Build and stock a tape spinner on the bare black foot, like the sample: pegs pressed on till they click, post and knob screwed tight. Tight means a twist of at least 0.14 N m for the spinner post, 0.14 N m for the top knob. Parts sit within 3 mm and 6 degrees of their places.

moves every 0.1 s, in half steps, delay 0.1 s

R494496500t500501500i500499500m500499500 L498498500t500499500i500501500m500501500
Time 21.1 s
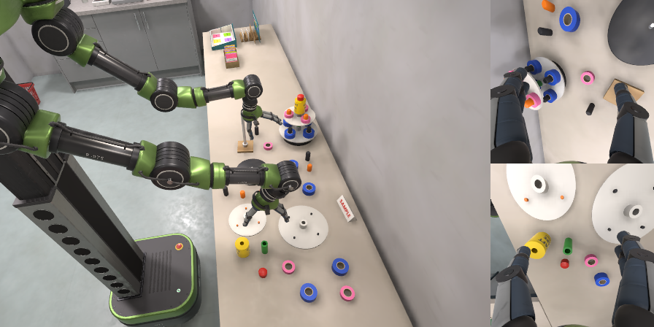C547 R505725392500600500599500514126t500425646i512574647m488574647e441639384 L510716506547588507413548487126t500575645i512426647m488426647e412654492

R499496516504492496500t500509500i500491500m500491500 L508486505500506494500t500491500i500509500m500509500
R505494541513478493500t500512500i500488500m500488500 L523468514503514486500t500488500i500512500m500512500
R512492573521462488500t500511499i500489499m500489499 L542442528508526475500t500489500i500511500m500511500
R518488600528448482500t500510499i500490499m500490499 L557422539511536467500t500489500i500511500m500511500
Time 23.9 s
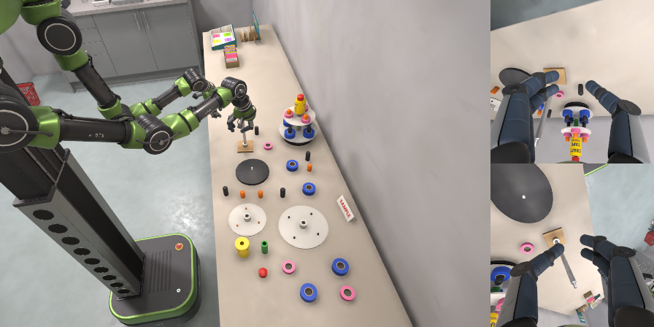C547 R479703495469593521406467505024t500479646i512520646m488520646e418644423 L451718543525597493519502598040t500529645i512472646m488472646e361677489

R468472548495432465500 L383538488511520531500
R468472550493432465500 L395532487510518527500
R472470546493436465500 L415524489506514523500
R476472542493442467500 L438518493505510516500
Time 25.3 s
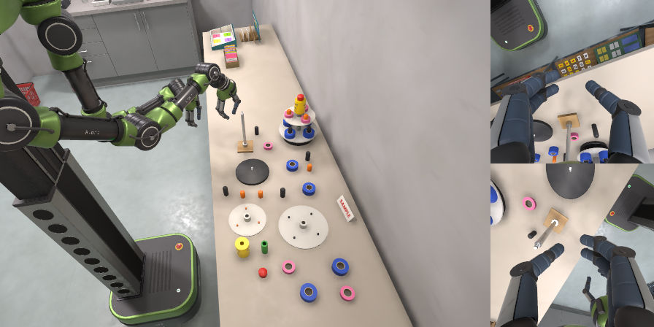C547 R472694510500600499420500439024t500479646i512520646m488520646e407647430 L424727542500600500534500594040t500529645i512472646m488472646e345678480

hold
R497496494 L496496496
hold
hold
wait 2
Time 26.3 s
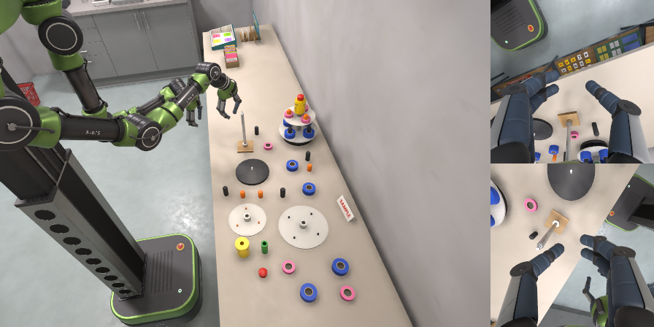C547 R474693509500600499420500440024t500479646i512520646m488520646e409647429 L426726541500600500534500594040t500529645i512472646m488472646e347678479

B539487495
B535488496
B525492497
B511497499
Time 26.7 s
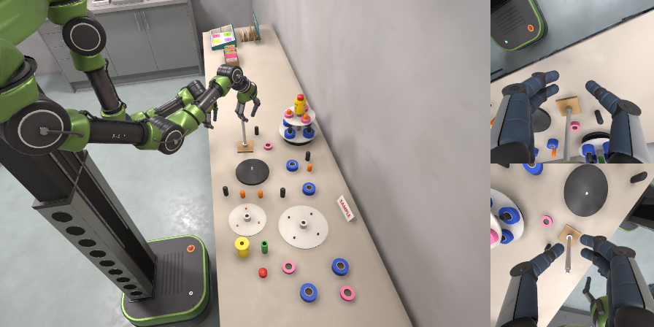C547 R495695503499600500419499441024t500479646i512520646m488520646e425647425 L447727536499600500535500593040t500529645i512472646m488472646e363678476

R476490502
hold
hold
hold
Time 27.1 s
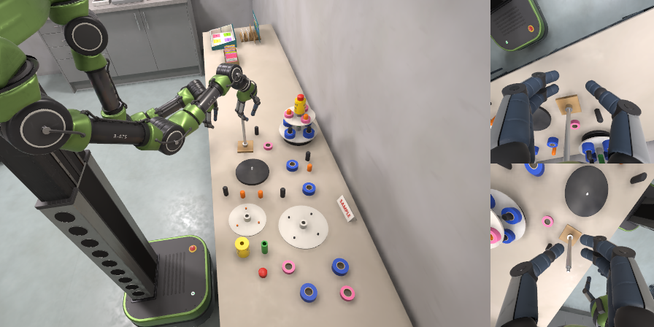C547 R492693504501600499420500441024t500479646i512520646m488520646e427648425 L445726536500600500535500594040t500529645i512472646m488472646e365678475

hold
hold
hold
hold
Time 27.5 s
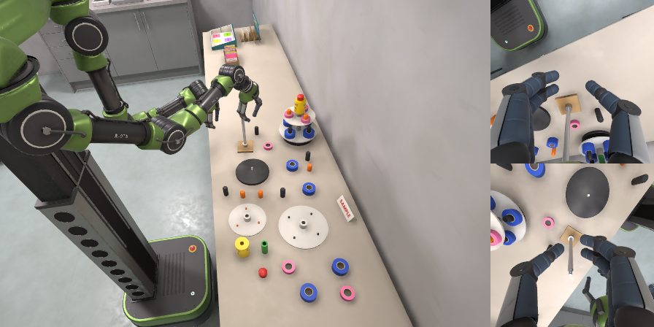C547 R495694503499600499419499441024t500479646i512520646m488520646e428647425 L448727536499600500536500593040t500529645i512472646m488472646e366678476

hold
hold
hold
R493490518500496500500
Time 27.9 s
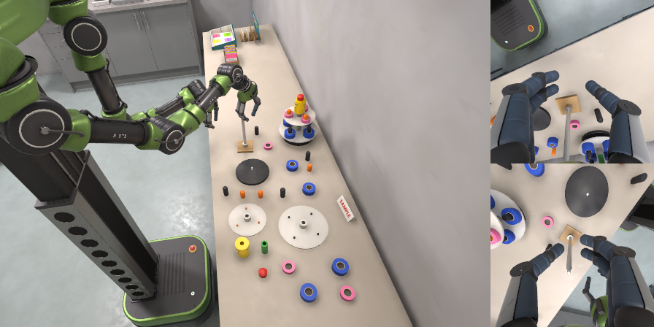C547 R493694504500600499419500441024t500479646i512520646m488520646e427648425 L446726536500600500535500594040t500529645i512472646m488472646e366678475

R481480541500492500500
R465472570502488500500
R454472581502484500500
R457488577502480500500
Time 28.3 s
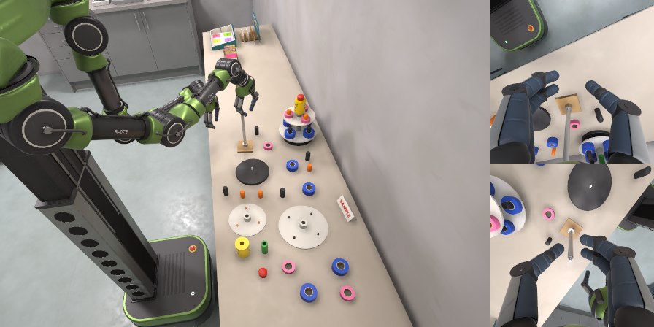C547 R490691512500600500423500437024t500479646i512520646m488520646e427644429 L447726536500600500536500593040t500529645i512472646m488472646e366678476

R466508560500478500500
R480524533500480500500
R491526513502484500500
R498520500
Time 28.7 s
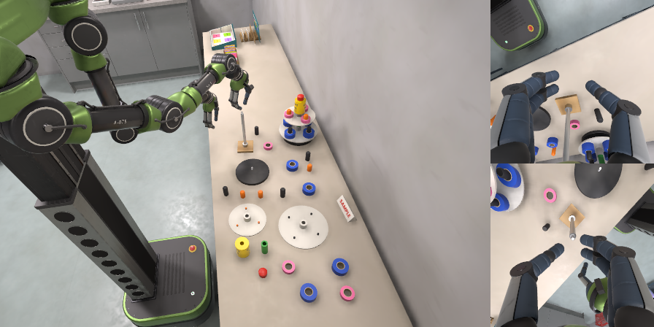C547 R485693523500600499431499427024t500479646i512520646m488520646e427636436 L446726536500600500536500593040t500529645i512472646m488472646e366678475

hold
hold
hold
R496518500
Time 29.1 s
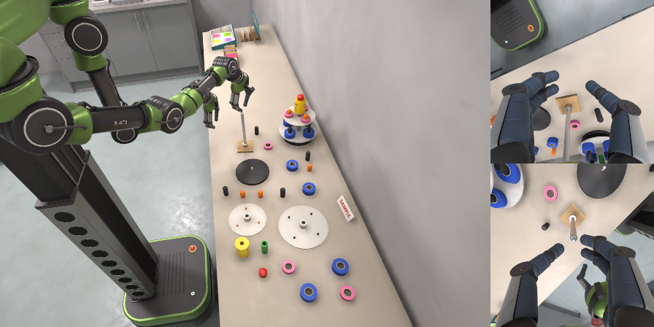C547 R485695523500600500433500426024t500479646i512520646m488520646e427636436 L447726536500600500536500593040t500529645i512472646m488472646e366678475

R498538500
R500556498 L498498498
R500558498500498498500t500504500i500496500m500496500
R500550498t500505500i500495500m500495500
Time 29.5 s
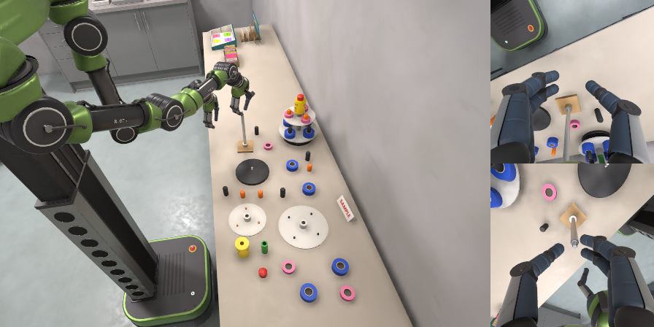C547 R485702523500600500433500426024t500479646i512520646m488520646e428634437 L447726536500600500536500593040t500529645i512472646m488472646e366678475

R498534498t500505500i500495500m500495500
R496516498t500505500i500495500m500495500
Rt500505500i500495500m500495500
Rt500505500i500495500m500495500
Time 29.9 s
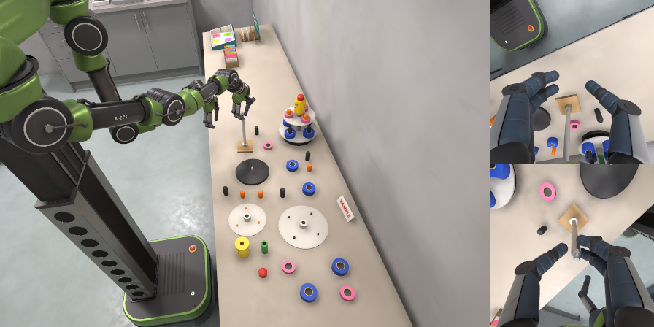C547 R485708523500600500434500425012t500485646i512514647m488514647e429631439 L447726536500600500536500593040t500529645i512472646m488472646e366678475

Rt500505500i500495500m500495500
R498498496t500503500i500495500m500495500
Rt500502499i500499499m500499499
Rt500505497i500497498m500497498
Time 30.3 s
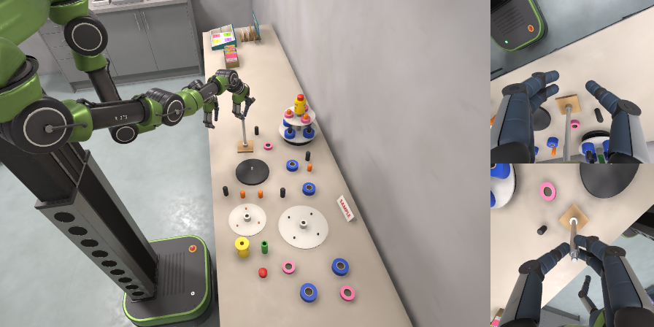C547 R485708524500600500434500425005t500489646i512511647m488510647e429631439 L447726536500600500536500593040t500529645i512472646m488472646e366678475

Rt500509496i500494497m500495497
Rt500508497
Rt500507497
hold
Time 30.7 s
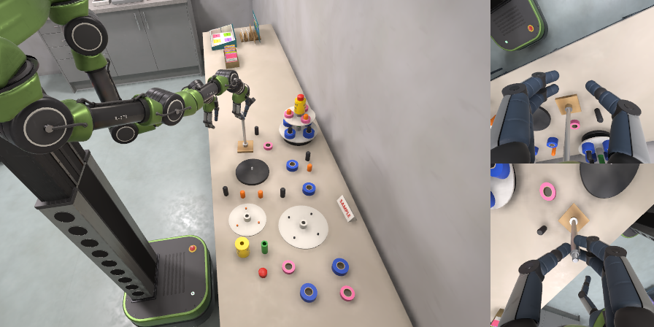C547 R485708523500600500434500425003t500490645i512511646m488510646e429631439 L447726536500600500536500593040t500529645i512472646m488472646e366678475

hold
hold
hold
R498494496
hold
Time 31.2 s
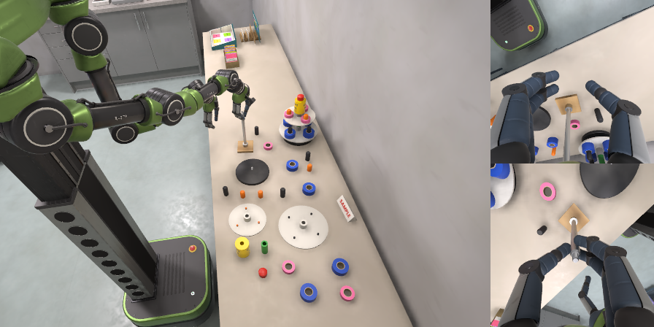C547 R485708523500600500434500425003t500490645i512511646m488510646e429631439 L447726536500600500536500593040t500529645i512472646m488472646e366678475

hold
hold
R496478496
R496456496
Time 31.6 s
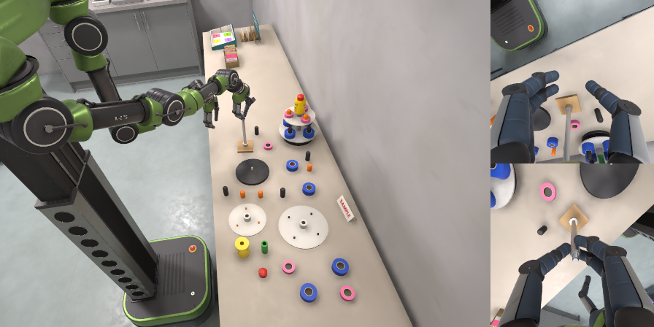C547 R485708523500600500434500425003t500490645i512511646m488510646e429631439 L447726536500600500536500593040t500529645i512472646m488472646e366678475

R496438496
R497432492500502500500
R501438478500504500500
R505450460500508500500
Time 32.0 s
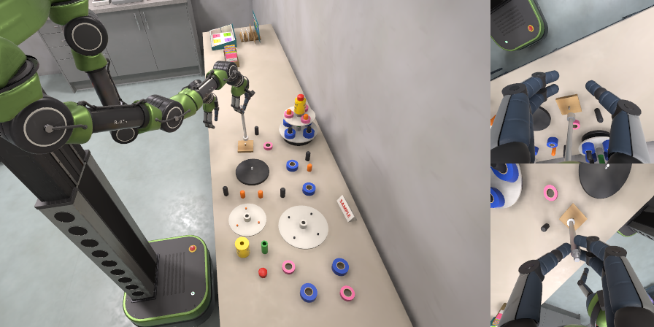C547 R485698523500600500433500426002t500491645i512511647m488510646e427635436 L447726536500600500536500593040t500529645i512472646m488472646e366678475

R511470431498514502500
R514488407498520502500
R517500389498524504500
R518506381498526504500
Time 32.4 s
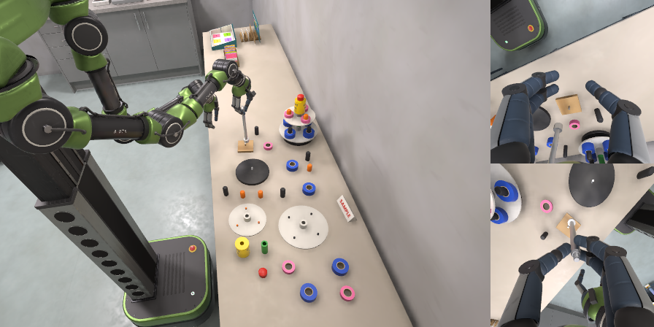C547 R487693511500600500427500432002t500491645i512511647m488509646e426645429 L447726536500600500536500593040t500529645i512472646m488472646e366678475

R518506381498526502500t500505498i500493497m500496499
R518508383496526502500
R515512397496524502500
R512516415498520502500
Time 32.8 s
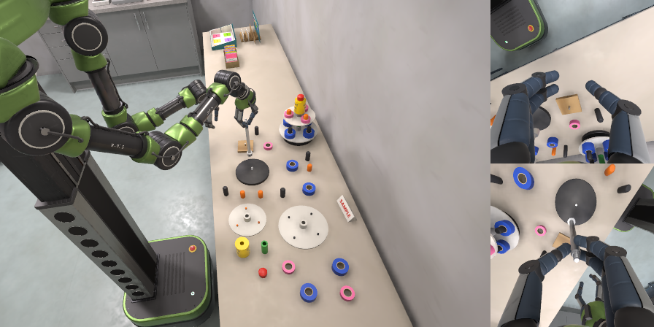C547 R491694490498600499417498445002t500490645i512511646m488509646e424656417 L447726536500600500536500593040t500529645i512472646m488472646e366678475

R508520442498514502500
R504520464498510502500
R501514484
hold
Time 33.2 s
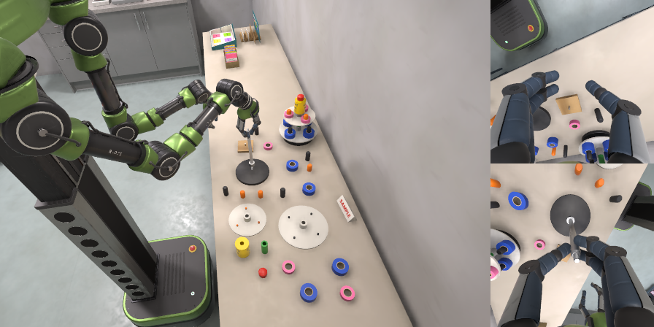C547 R492698480497600498412496452002t500490645i512511646m488509646e422661410 L447726536500600500535500593040t500529645i512472646m488472646e366678475

R498500498
hold
hold
hold
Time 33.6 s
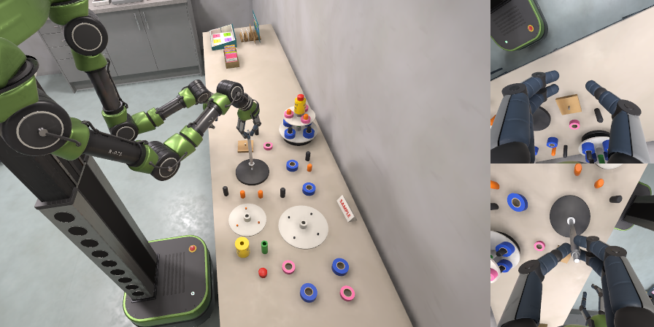C547 R493699480496600498412496453002t500490645i512511646m488509646e422661410 L447726536500600500536500593040t500529645i512472646m488472646e366678475

hold
hold
hold
R500498500
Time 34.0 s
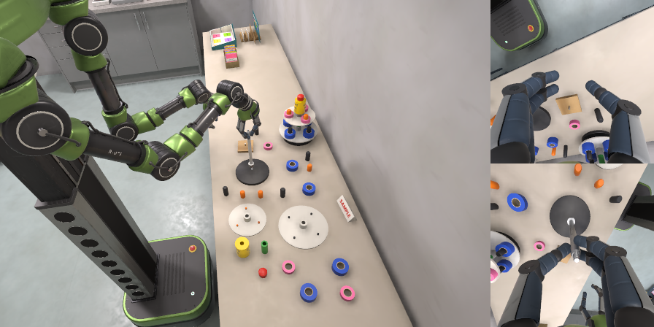C547 R493699480496600498412496453002t500490645i512511646m488509646e422661410 L447726536500600500536500593040t500529645i512472646m488472646e366678475

hold
hold
hold
R498506500
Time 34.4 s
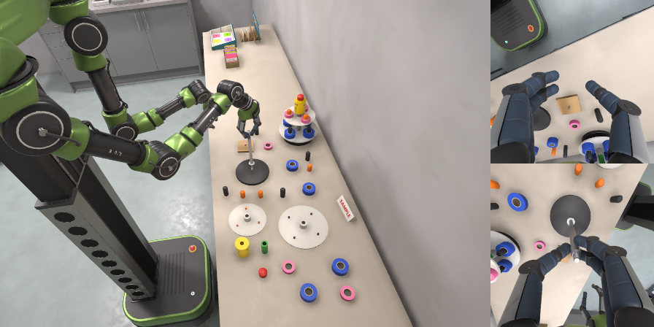C547 R493699480496600498412496453002t500490645i512511646m488509646e422661410 L447726536500600500536500593040t500529645i512472646m488472646e366678475

R498512500
R498518500
R498516500
R498516498
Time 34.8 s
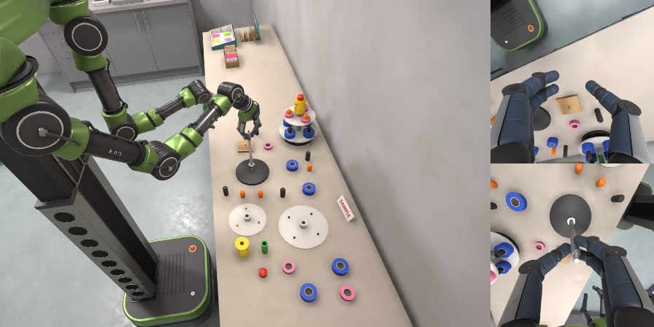C547 R493702480496600498412496453002t500490645i512511646m488509646e422661410 L447726536500600500536500593040t500529645i512472646m488472646e366678475

R498512498
hold
R496508496
R498508496
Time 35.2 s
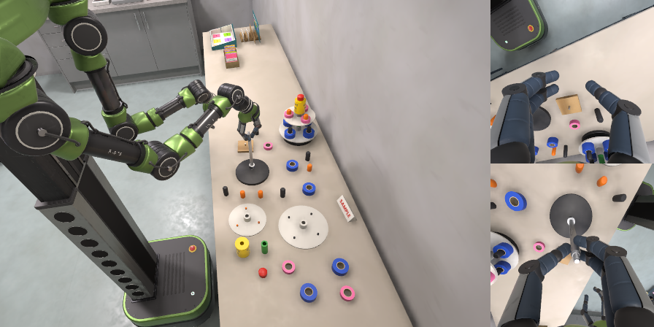C547 R493703481497600498412496453002t500491645i512510646m488509646e422661410 L446726536500600500536500593040t500529645i512472646m488472646e366678475

hold
hold
R496492496
R496478496
R500474494502500500500
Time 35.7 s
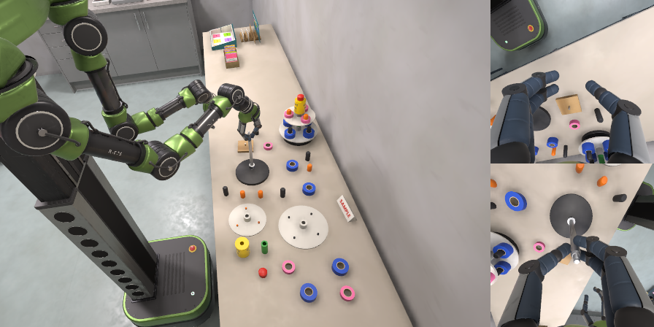C547 R493703481496600498412496453002t500490645i512510646m488509646e422661410 L447726536500600500536500593040t500529645i512472646m488472646e366678476

R503478490504500502500
R503488490504500502500
hold
hold
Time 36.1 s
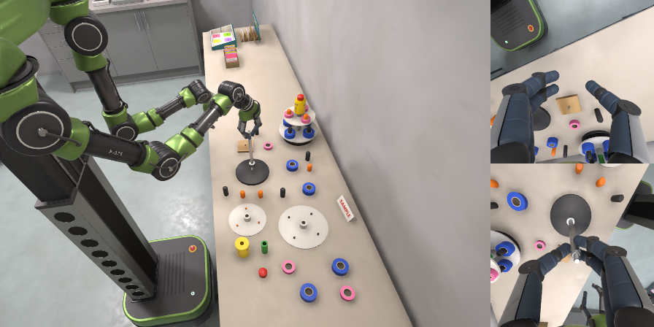C547 R493699480496600499412496453002t500490645i512510646m488509646e423661409 L447726536500600500536500593040t500529645i512472646m488472646e366678475

hold
hold
hold
hold
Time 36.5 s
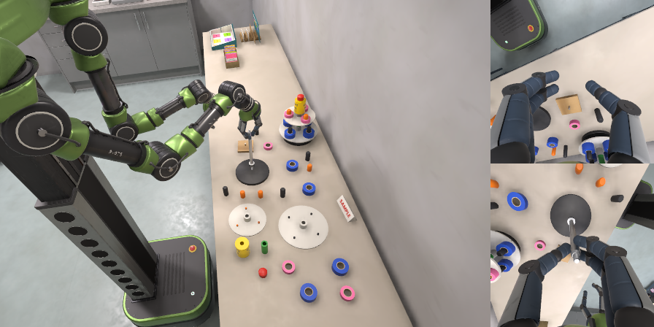C547 R494699480495600499412496453002t500490645i512510646m488509646e423661409 L447726536500600500536500593040t500529645i512472646m488472646e366678475

R496504496
R496510494
R496516494
R496516496
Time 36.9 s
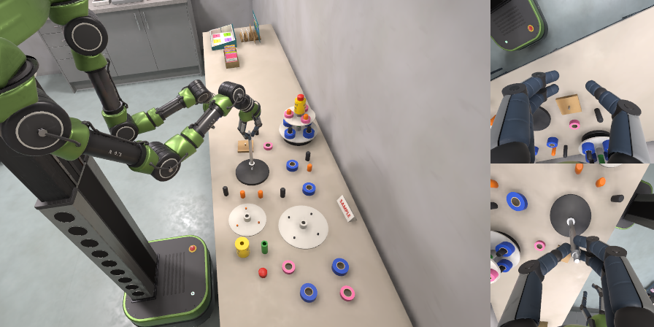C547 R493700479495600499412496453002t500490645i512510646m488509646e423661409 L447726536500600500536500593040t500529645i512472646m488472646e366678475

R496514498
R498510498
R498506498
hold
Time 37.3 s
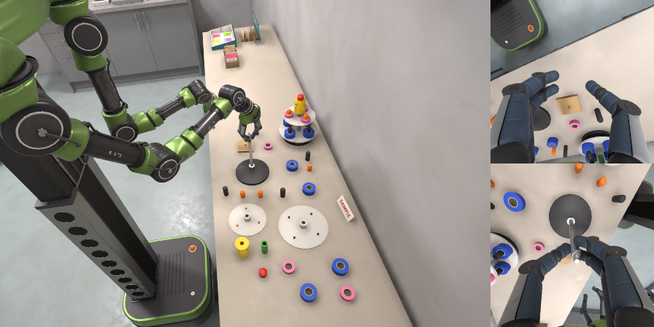C547 R493703479495600499412496453002t500490645i512510646m488509646e422661409 L447726536500600500536500593040t500529645i512472646m488472646e366678475

hold
hold
R496500498500546494500t500506498i500492497m500495498
R496504500499590490500t500510496i500490496m500492497
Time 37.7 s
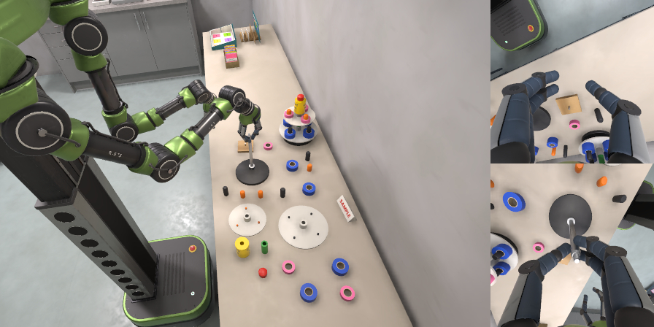C547 R493704479495600499412496453002t500490645i512510646m488509646e422662409 L447726536500600500536500593040t500529645i512472646m488472646e366678475

R496502500499622490500i500489496
R498498500498630494500
R498496496500632498500t500511495i500491496m500493497
R498496496500632498500
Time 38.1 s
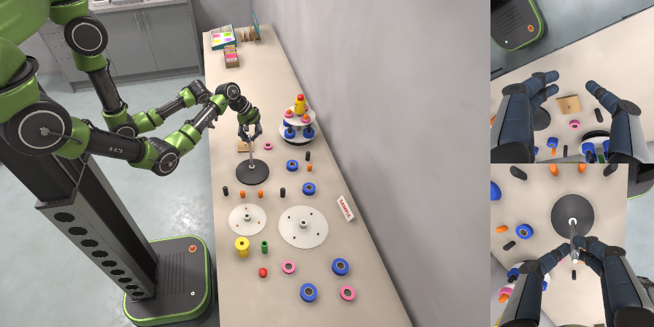C547 R493705479499600500401499514001t500490645i512509646m488508646e422658414 L447726536500600500536500593040t500529645i512472646m488472646e366678475

R496496498498632500500
R496496498498632500500
R496496500498632500500
R496496500500626500500t500508497i500493498m500495498
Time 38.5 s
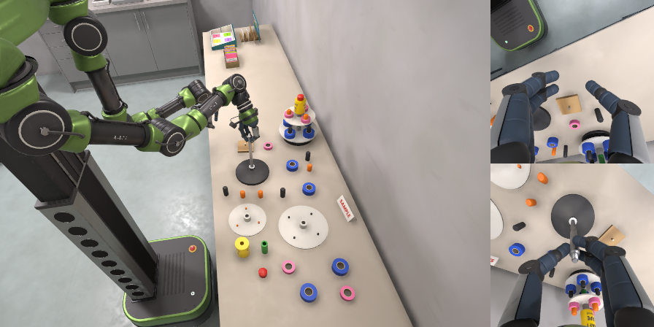C547 R493705479500600501443500582001t500490645i512509646m488507646e429646425 L447726536500600500536500593040t500529645i512472646m488472646e366678475

R496496498500592500500t500503499i500498499m500499499
R498496498500546502500t500500499i500501500m500501500
R500496500500474502500t500498500i500503500m500503500
R500494502502414502500t500497500i500504500m500504500
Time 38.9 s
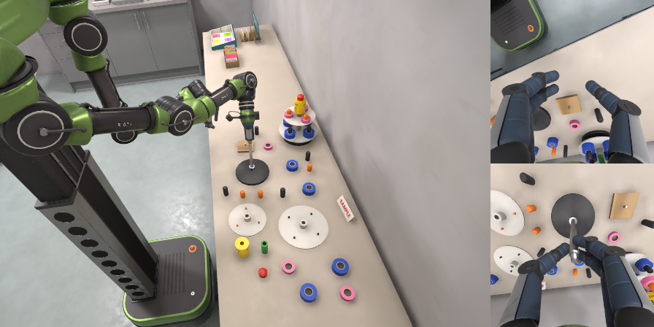C547 R493705478501600499498501600003t500488645i512509646m488508646e437633431 L447726536500600500535500593040t500529645i512472646m488472646e366678475

R500496500502376502500i500503500
R498496496500362500500
R498498496500360498500
R498498496500360498500
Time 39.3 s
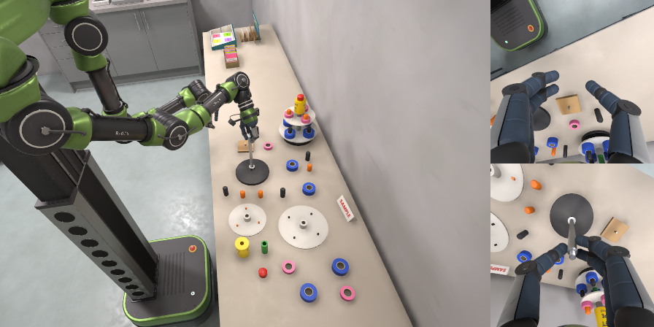C547 R493704479499600501439499580010t500485646i512513646m488511646e429646425 L447726536500600500535500593040t500529645i512472646m488472646e366678475

R498498498500360498500i500499500
R498498498500360498500
R498500498500360498500
R500498498500368498500t500503500i500497500m500499501
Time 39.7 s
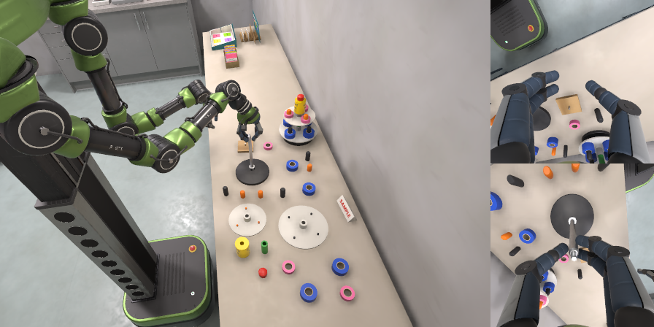C547 R493704480499600500400499505010t500485645i512513646m488512646e422659414 L447726536500600500536500593040t500529645i512472646m488472646e366678475

R500498500502402498500t500503499i500499500m500499500
R500498498502452498500t500507497i500495498m500496499
R498498498500526500500t500510495i500492497m500493497
R498500496500586500500i500493497
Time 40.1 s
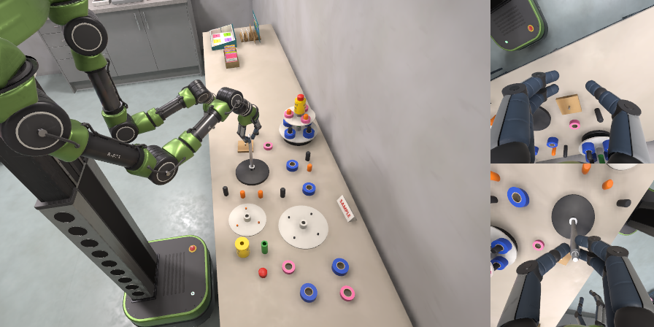C547 R493704480500600500417500445006t500489645i512512646m488511646e420663407 L447726536500600500536500593040t500529645i512472646m488472646e366678476

R498498496500624500500t500506498i500495498m500496498
R498498496500638498500m500497499
R498498496500642498500t500507497i500495498m500496499
R496498496498642498500t500509497i500494498
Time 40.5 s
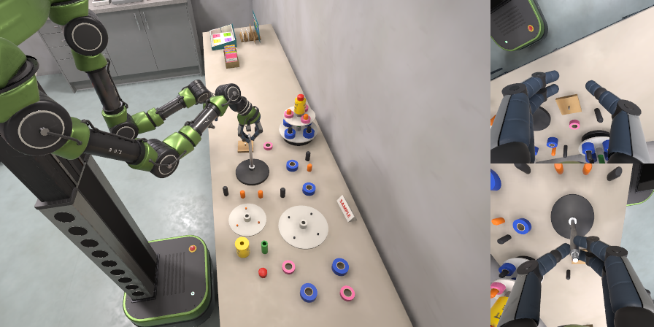C547 R493705479499600500400499504002t500490644i512510645m488508645e421659413 L447726536500600500536500593040t500529645i512472646m488472646e366678475

R496498496498642500500t500509496i500493498m500495498
R496498498498642500500t500509496
R496498498498642500500
R494496500498634500500t500507497i500495498m500497499
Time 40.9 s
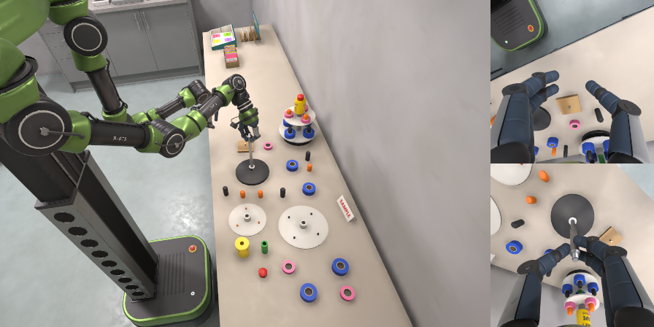C547 R493705479500600501439499579001t500490644i512510646m488507645e429647424 L447726536500600500536500593040t500529645i512472646m488472646e366678475

R496496498498600500500t500503499i500499500m500499500
R496496498498558500500t500500499i500501500m500502500
Rt500499500i500503500m500503500
R498496498500508502500
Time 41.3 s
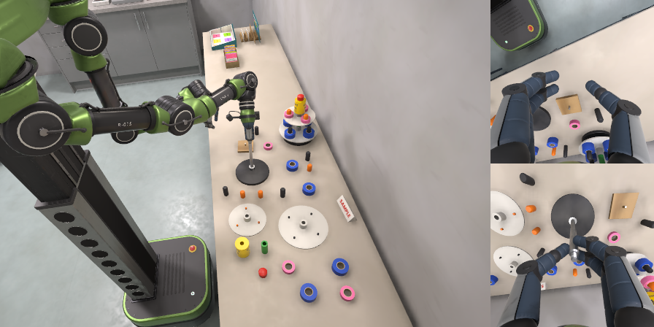C547 R493705479501600500499500600003t500488644i512510646m488507645e437633431 L447726536500600500536500593040t500529645i512472646m488472646e366678475

hold
hold
R496498498
hold
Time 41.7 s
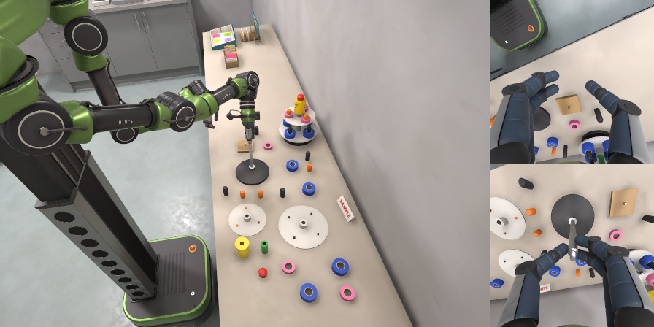C547 R493704479500600500503500600007t500487644i512512646m488510645e438631432 L447726536500600500535500593040t500529645i512472646m488472646e366678475

Rt500502499
R496498498500492500500
R498498498500452498500
R498498498502406498500t500502499
